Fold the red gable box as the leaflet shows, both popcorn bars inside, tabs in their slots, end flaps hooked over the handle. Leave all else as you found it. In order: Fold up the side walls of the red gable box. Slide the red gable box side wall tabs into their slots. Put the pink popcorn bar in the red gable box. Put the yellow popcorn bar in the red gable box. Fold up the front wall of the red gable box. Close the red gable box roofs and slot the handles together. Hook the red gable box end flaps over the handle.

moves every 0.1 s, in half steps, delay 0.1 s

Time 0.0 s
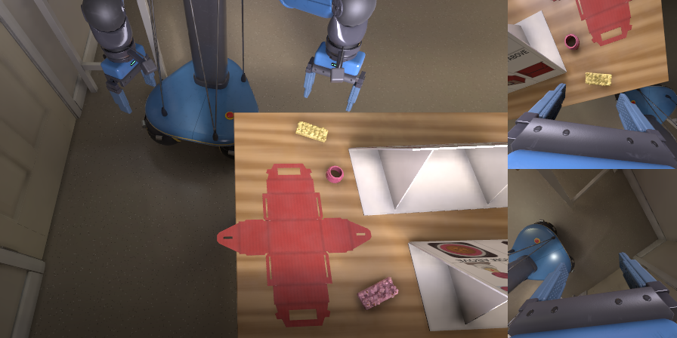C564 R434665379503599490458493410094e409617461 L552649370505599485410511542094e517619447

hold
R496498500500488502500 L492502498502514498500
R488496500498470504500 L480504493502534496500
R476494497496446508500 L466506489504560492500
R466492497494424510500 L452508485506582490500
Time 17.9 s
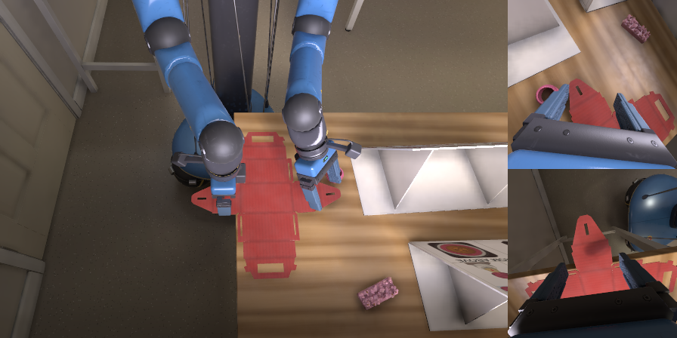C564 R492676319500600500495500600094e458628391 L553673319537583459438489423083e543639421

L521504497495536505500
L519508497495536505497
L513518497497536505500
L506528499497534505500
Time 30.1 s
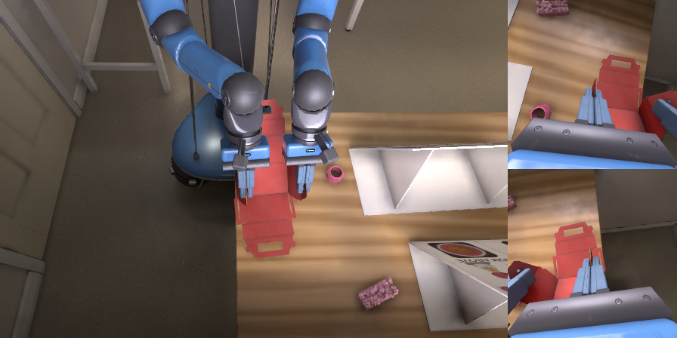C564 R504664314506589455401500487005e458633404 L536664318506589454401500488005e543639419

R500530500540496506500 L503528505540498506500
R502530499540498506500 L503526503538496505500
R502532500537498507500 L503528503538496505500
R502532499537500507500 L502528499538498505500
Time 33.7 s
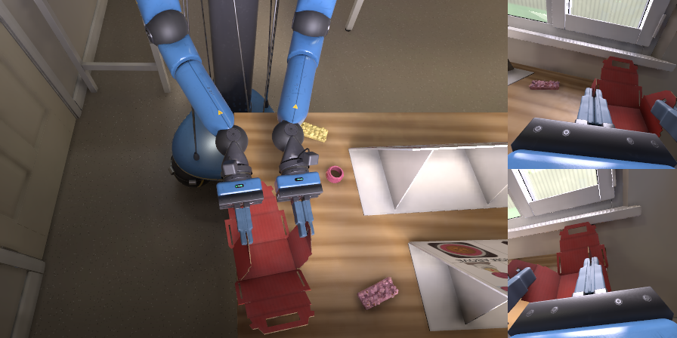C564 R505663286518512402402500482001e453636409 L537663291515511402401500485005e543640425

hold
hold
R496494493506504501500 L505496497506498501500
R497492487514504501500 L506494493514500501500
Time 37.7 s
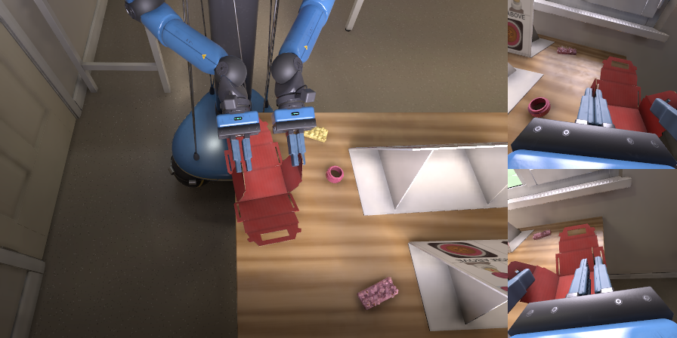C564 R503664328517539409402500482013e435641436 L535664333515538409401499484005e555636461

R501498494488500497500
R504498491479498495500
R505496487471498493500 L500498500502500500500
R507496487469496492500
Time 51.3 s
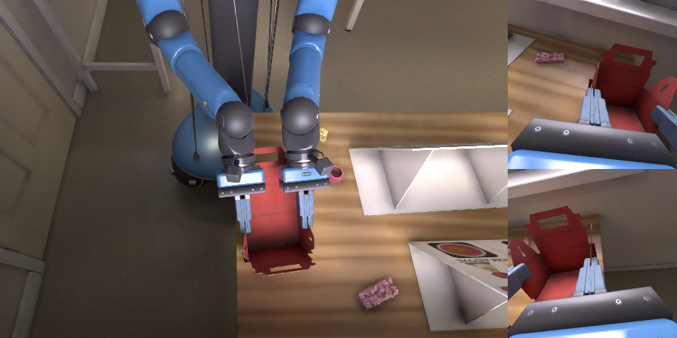C564 R504665293513556418401500485001e454636408 L537663296513556418401500485001e543640422

R498514491465500493500 L499510496463500493500
R499514498468500496500 L500510502468500494500
R498514501474500498500 L499510506474500496500
R499514504476500496500 L498510508476500496500
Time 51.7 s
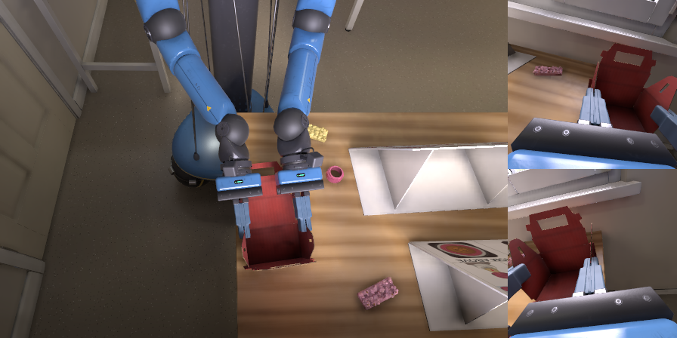C564 R504667290515534407401501484001e452637412 L537665294515533407401500484001e544640427

R498514508478500497500 L498512510477500494500
R498514510478500497500 L499514512479500495500
R498510508482500498500 L498508510482502498500
L499502506
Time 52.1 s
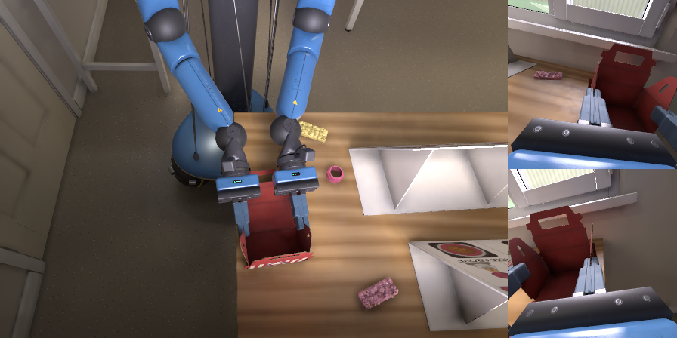C564 R504671292516514402401500484001e452637412 L536668296516514402401500484001e544640429

hold
R500500500
hold
L500498500500500500529
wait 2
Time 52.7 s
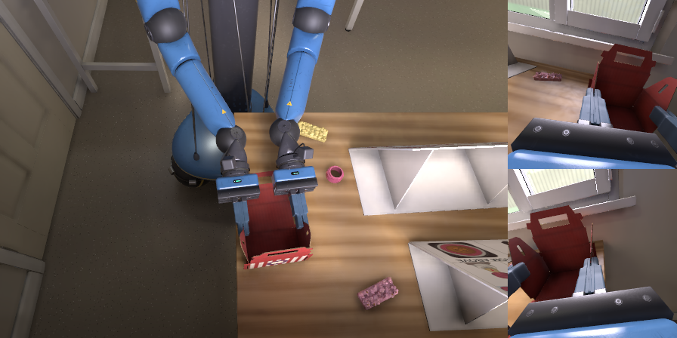C564 R504671292516510402401500484001e452637412 L536668297516510402401500484001e544640430

hold
hold
hold
hold
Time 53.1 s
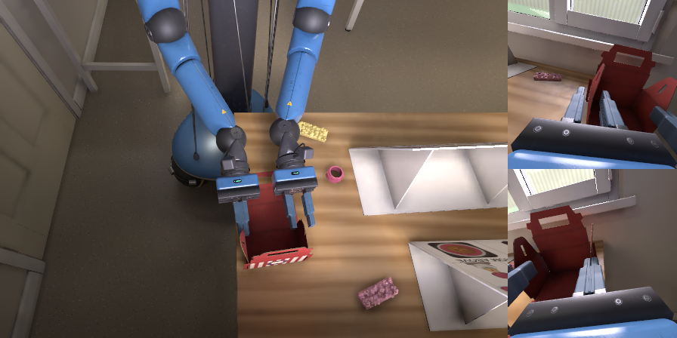C564 R504671292516510402401500484001e452637412 L536668297515510402401500484030e544640430

hold
L498496500500500500511
L495486495
L495476488500500500518
L496468484
L498468485
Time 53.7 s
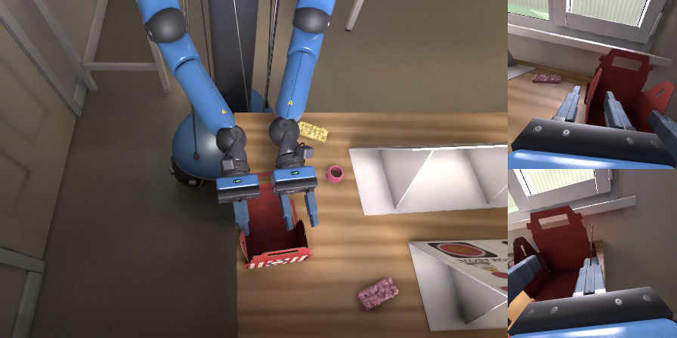C564 R504671292516510402401500484001e452637412 L535665296515510402401500484048e544640429

L501472486
L502482490
hold
hold
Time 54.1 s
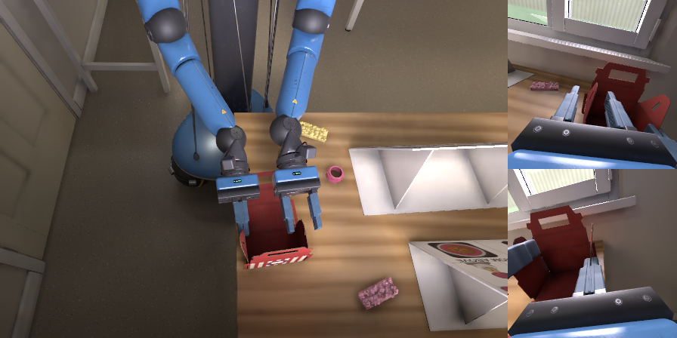C564 R504671292516510402401500484001e452637412 L535660293515510402401500484048e544640427

L500498500
hold
hold
L512500503
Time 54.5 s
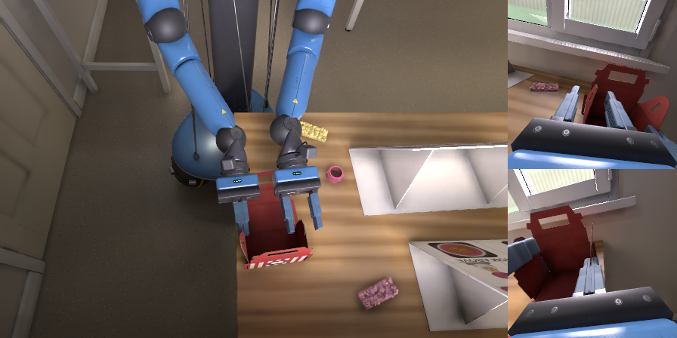C564 R504671292516510402401500484001e452637412 L535659293515510402401500484048e544640427

L524500504
L530500505
L530500505
L523500506
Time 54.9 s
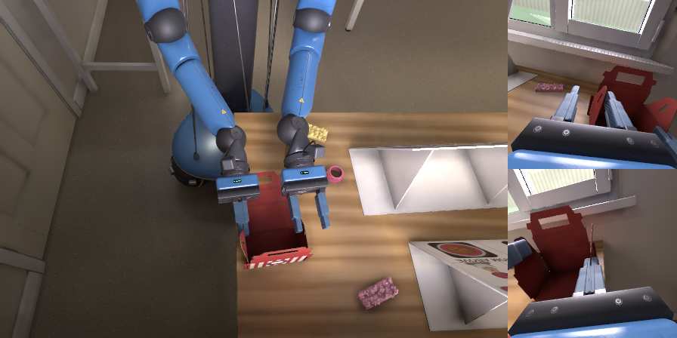C564 R504671292516510402401500484001e452637412 L540660293515510402401500485048e544640429

R500498500500500500527 L514500503
L508500502
hold
R500500500
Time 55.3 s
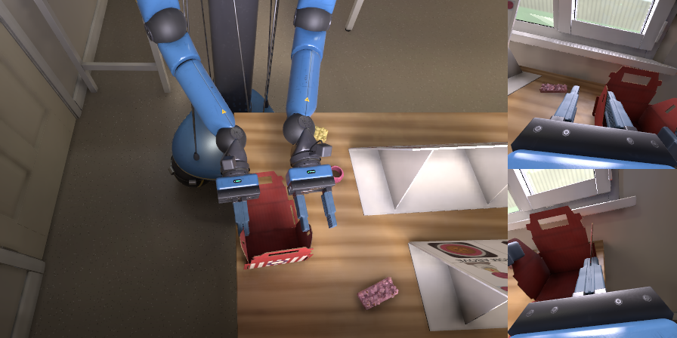C564 R504671292516511402401500484005e452637412 L543660294515510402401500485048e545640430

hold
hold
R499496504 L497498503
R497484520 L493494521
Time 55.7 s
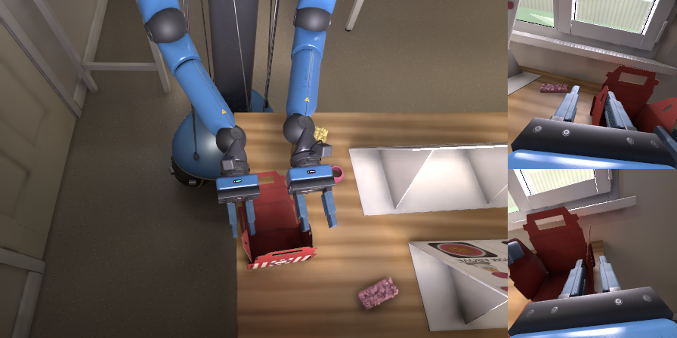C564 R504671292516510402401500484028e452637412 L543660294515510402401500484048e545640430

R492472539500500498500 L493492537500500500506
R480466555505502495500 L509496531510496502500
R467468558515504491493 L527504509519492505515
R457484543522506487500 L545516476527490509500
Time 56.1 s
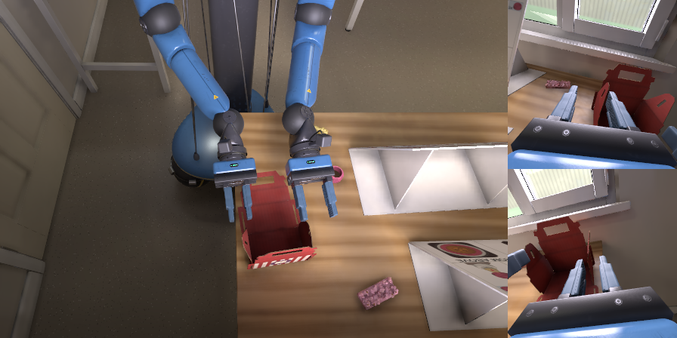C564 R501666302515514402401503485028e447639420 L544659300517516403402499482061e545641435

R453502525527508484489 L556526450531488510509
R449512516531510481500 L560530439533486510500
R451512517531510481495 L562528439534486511509
R452510521531510481500 L563524443534488511500
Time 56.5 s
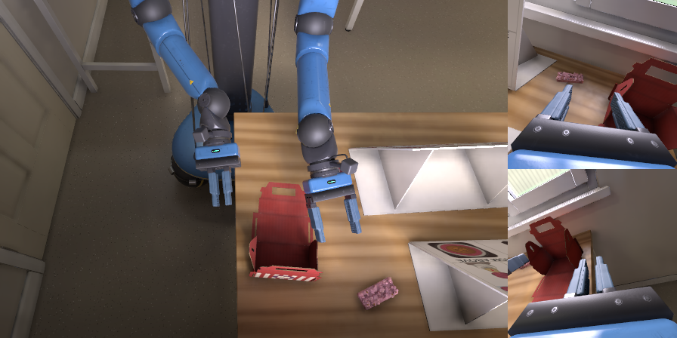C564 R490666308512532406402519494012e440641429 L556664289524538411404497473079e545640424

R451510525531510481497 L561524445533488510508
R451510523531510481500 L561522445533486510500
R449510523531510481500 L558522446533486508505
R452510521531510481500 L548518456527488507500
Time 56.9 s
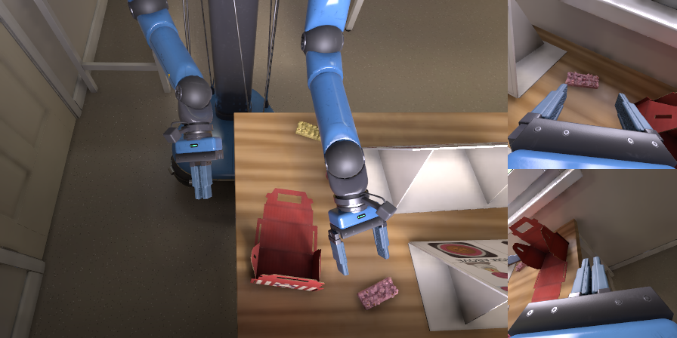C564 R479668313512552415406533507008e437641434 L570670276528561426407498463094e547634402

R454510522531510483492 L534512469519492507500
R462508520526508486500 L518506486511496505500
R471504516519506488500
R485502509510504494500
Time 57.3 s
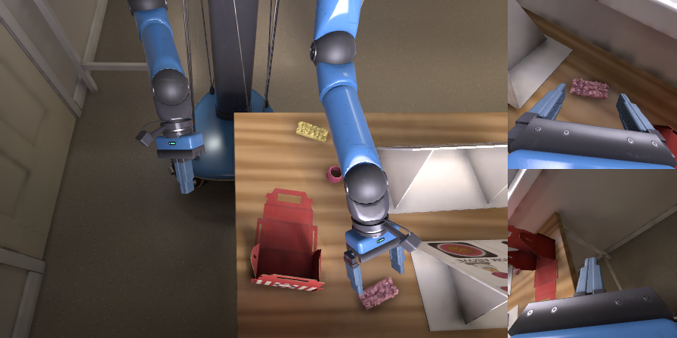C564 R470670317515567427411541520000e437641436 L576673270529571436409500458094e550627388

R495500503
hold
hold
L506510493
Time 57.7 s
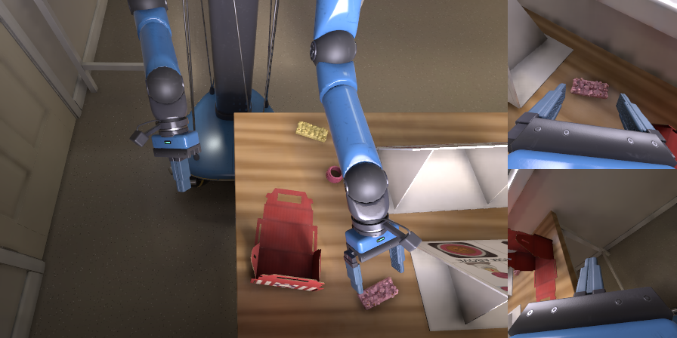C564 R469670318515569429412542522000e437641436 L576672271529571436409500458094e550627388

L509522488
L512526486500498498500
L510528484
L509526482
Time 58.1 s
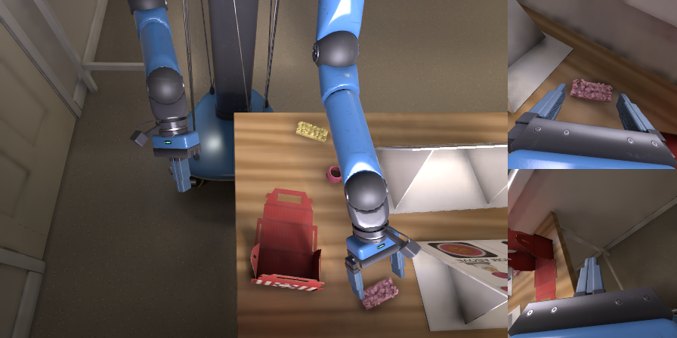C564 R469670318515569429412542522000e437641436 L578676269530571436409501458094e551625385

L509522482
L508518485
L504512491
L501506496
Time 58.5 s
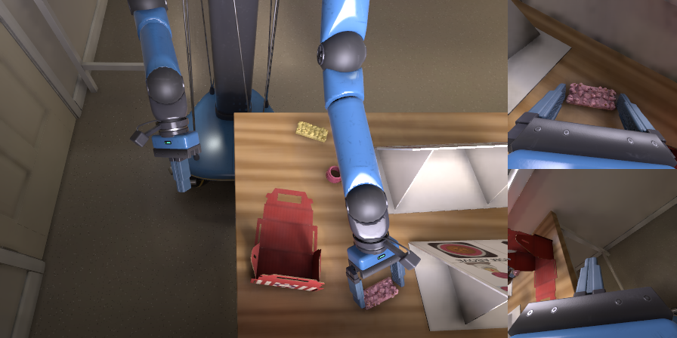C564 R469670318515569429412542522000e437641436 L580682265530571436409501458094e552621379

hold
hold
L500498500500500500485
hold
hold
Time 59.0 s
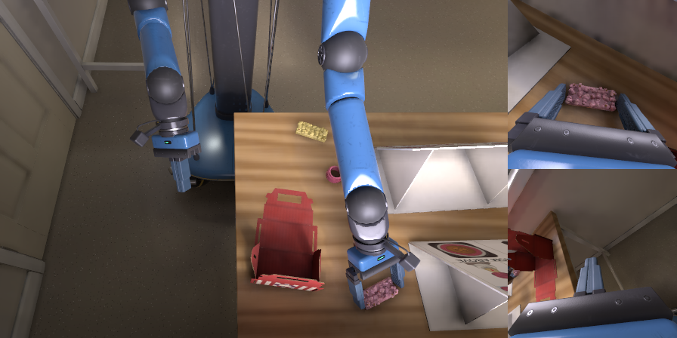C564 R469670318515569429412542522000e437641436 L580683264530571436409501458094e552620378

hold
hold
hold
L500496502
L497478505500500500490
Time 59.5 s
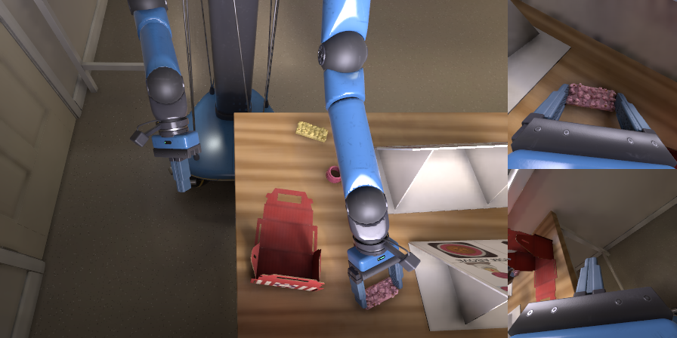C564 R469670318515569429412542522000e437641436 L580683264530571436409501458085e552620378

L495454511
L491428518500502500500
L488410526500504500500
L482402533500506500500
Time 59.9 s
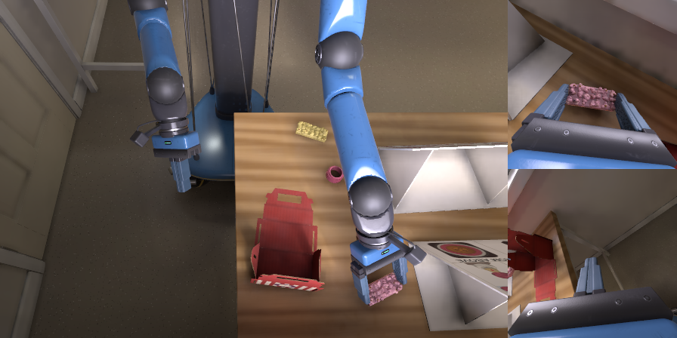C564 R469670318515569429412542522000e437641436 L579676266530571436409501458085e552624383

L475404541500508500500
L461424556500510500500
L447450572500510500500
L437478581500510500500
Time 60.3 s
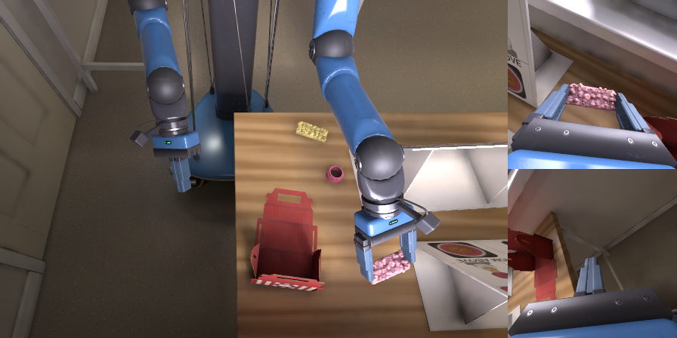C564 R469670318515569429412542522000e437641436 L573653276526570434407500464084e550630392

L430498586502510500500
L428510585502508500500
L426516583500508500500
L420526573500510500500
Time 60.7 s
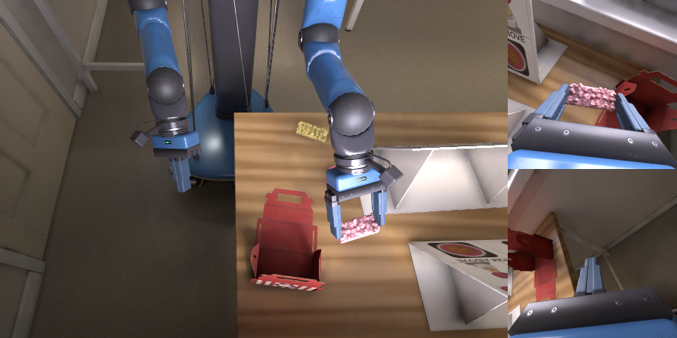C564 R469670318515569429412542522000e437641436 L558651294521571433404501470084e545637409

L415536560500510500500
L410548540500508500500
L408558521500508500500
L408564506500510500500
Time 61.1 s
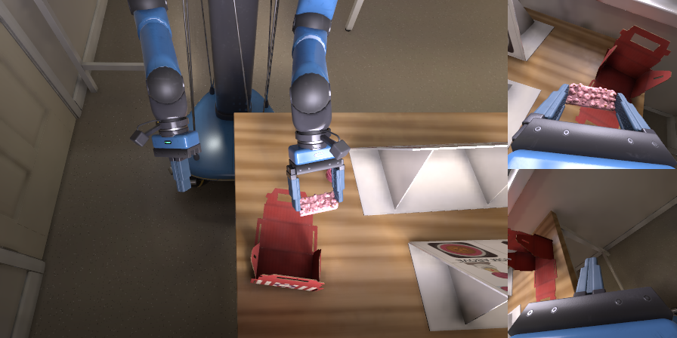C564 R469670318515569429412542522000e437641436 L540659308517570431403501477084e543640423

L414562497500510502500
L429552495500508502500
L448538495
L471520499502504500500
